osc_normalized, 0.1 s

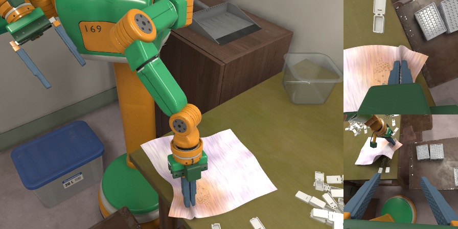R 291 -51 994, 31 61 -73, 66 -70 -29, 80. L 421 257 739, 21 10 -97, 44 -90 0, 2. Camera 806 262 1370, -73 -10 -67, -14 99 1

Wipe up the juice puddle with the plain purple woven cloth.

[0.000, 0.000, 0.000, 0.000, 0.000, 0.000, -1.00, -0.039, 0.037, 0.000, 0.000, 0.000, 0.000, 1.00]
